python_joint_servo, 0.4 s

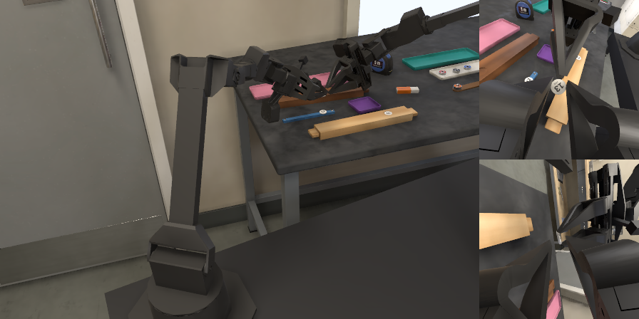R joints 30 31 85 77 58 -19, 456 -46 116, -7 91 -41, -6 41 91, 20. L joints 40 32 78 63 41 95, 451 -16 114, 8 -83 -55, -100 -8 -1, 19. Camera -445 529 626, 78 -27 -56, -38 -92 -9
right.servo_j([0.526, 0.549, 1.487, 1.342, 1.007, -0.334])
right.gripper.move(0.020)
left.servo_j([0.700, 0.563, 1.368, 1.095, 0.724, 1.662])
left.gripper.move(0.019)

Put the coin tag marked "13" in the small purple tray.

right.servo_j([0.531, 0.563, 1.477, 1.346, 1.001, -0.332])
left.gripper.move(0.016)
